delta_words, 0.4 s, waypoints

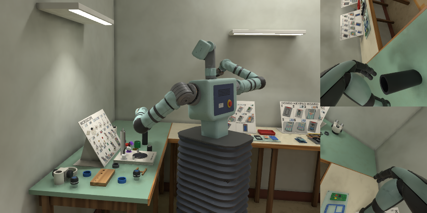R 416 207 2132, 0 100 0, -78 0 63, 81, tips 13 -10 103, 18 89 104, 3 90 105. L -102 512 1930, -39 78 49, -78 0 -62, 58, tips 13 -4 105, 20 -74 106, 6 -74 105. Base. Camera 631, 0 17 98, 100 -2 0

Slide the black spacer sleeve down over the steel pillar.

R right 0t500500500i500500500m500500500 L down 29 tipaway 0 close 1t500500500i500500500m500500500 B500500500
